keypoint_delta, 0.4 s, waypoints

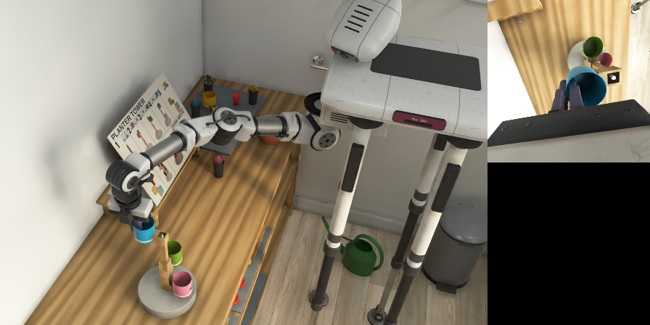R -259 1105 984, 3 99 13, 96 0 -27, 6. Base. Camera 2164, 2 66 75, 100 -4 0

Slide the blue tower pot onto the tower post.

R500533500505500498495500501 B500500500
